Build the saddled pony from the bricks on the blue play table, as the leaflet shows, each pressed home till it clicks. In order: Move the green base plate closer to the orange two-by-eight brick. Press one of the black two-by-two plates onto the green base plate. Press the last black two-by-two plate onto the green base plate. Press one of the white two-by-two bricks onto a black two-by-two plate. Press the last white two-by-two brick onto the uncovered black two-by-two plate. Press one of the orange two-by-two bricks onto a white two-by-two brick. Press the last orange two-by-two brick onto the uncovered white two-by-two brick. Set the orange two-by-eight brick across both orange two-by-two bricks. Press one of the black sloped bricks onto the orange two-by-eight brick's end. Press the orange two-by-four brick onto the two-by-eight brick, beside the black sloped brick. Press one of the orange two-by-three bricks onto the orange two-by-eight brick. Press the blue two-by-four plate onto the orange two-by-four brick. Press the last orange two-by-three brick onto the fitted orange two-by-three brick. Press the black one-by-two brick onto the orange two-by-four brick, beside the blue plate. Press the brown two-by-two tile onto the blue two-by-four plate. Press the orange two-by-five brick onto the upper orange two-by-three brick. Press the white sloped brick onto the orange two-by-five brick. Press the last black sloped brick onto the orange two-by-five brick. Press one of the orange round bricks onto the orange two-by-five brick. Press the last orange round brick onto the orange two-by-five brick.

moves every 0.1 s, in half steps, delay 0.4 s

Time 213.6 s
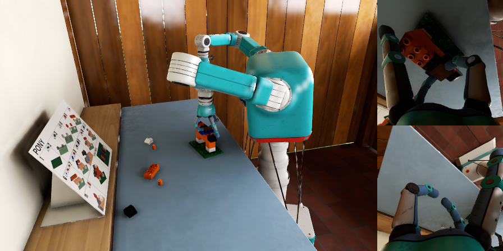C526 R514615646500600500509500400011t500487611i596500608m500512611r408500612e574568687 L512639525501600500590499544027t500520610i593500612m500480610r402500606e493554463

hold
L503506499i505500496
Lm500517488
Lt500488493i504500496
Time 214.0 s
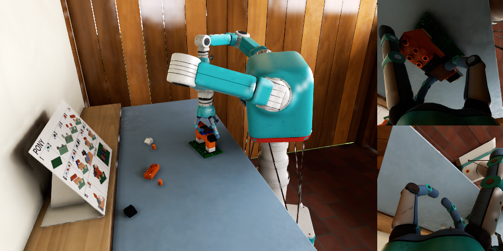C526 R514615646500600500509500400011t500487611i596500608m500512611r408500612e574568687 L512640525500600500590500544027t500520610i593500612m500480610r402500606e493554463

Li503500497
L501506498m500518489
Li501500499
hold
hold
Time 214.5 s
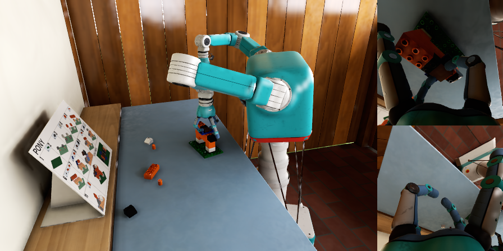C526 R514615646500600500509500400011t500487611i596500608m500512611r408500612e574568687 L512640525500600501590500544027t500520610i597500608m500480610r402500606e493555463

L501504498t500494497m500510495
L501502498t500499500m500501500
L501500498t500502500m500499500
L503498499t500503500m500497500
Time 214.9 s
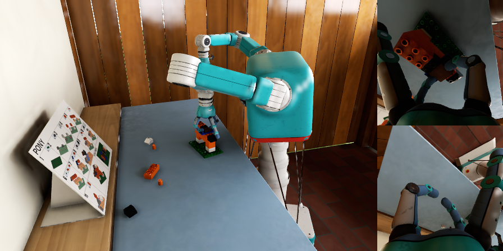C526 R514615646500600500509500400011t500487611i596500608m500512611r408500612e574568687 L512640525500600501590499544027t500520610i598500606m500480610r402500606e493555463

hold
L502496501
L500488500t500501500
L501480498m500499501
